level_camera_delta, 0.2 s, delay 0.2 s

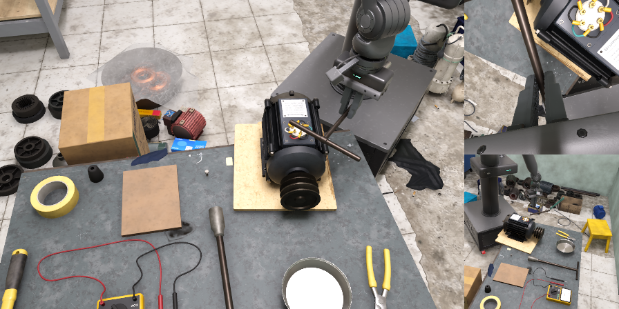R 248 602 605, -6 100 -4, -78 -2 63, 10. Camera 871, -1 78 62, 100 1 0

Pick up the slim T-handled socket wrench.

R468493524500535501490
